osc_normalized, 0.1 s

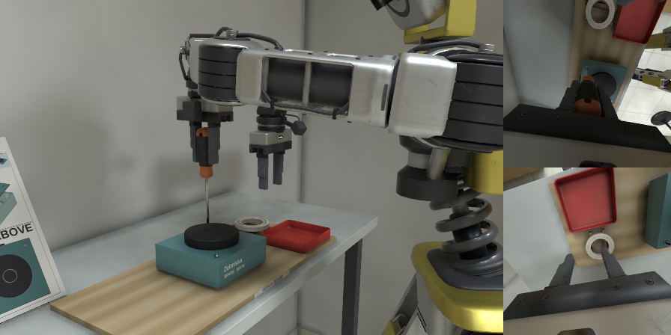R 308 -295 134, 0 0 -100, 46 89 0, 51. L 428 -149 214, -1 0 -100, -87 50 0, 33. Base. Camera 220 721 368, 13 -97 -19, -99 -13 0

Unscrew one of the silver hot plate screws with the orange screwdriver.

[0.000, 0.000, 0.000, 0.000, 0.000, 0.000, 0.08, 0.002, -0.003, 0.003, -0.003, -0.004, -0.313, 0.58, 0.000, 0.000, 0.000]
